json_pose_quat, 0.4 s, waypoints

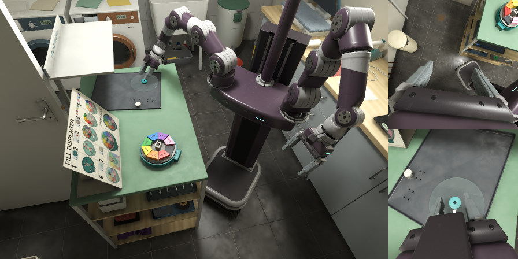R 80 -690 61, 64 -22 -74, -33 -94 -1, 50. L 349 258 308, 33 -28 -90, -64 -77 1, 94. Base. Camera 912 165 1009, -54 -30 -79, -54 84 4
{"right": {"position": [0.080, -0.690, 0.061], "rotation": [0.056, 0.918, -0.159, 0.358], "gripper": 0.050}, "left": {"position": [0.349, 0.258, 0.308], "rotation": [0.080, 0.918, -0.329, 0.208], "gripper": 0.094}, "base": [0.000, 0.000, 0.000]}

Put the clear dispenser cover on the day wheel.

{"right": {"position": [0.086, -0.692, 0.026], "rotation": [0.061, 0.917, -0.162, 0.358]}, "left": {"rotation": [0.081, 0.918, -0.329, 0.208]}}
